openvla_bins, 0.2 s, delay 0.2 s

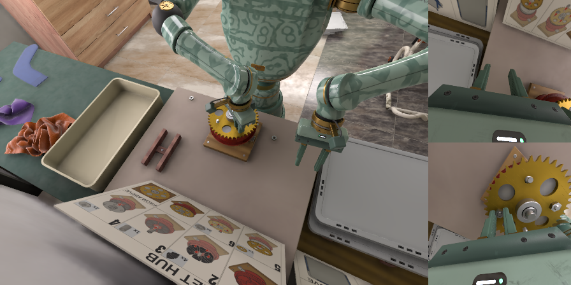R 84 -53 720, 10 48 87, -43 -77 48, 16. L 260 58 596, -7 80 59, -93 -26 24, 40. Base. Camera 755, -9 -49 -87

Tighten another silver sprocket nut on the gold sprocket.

128 128 128 132 150 168 61 128 128 128 128 128 128 93 128 128 128
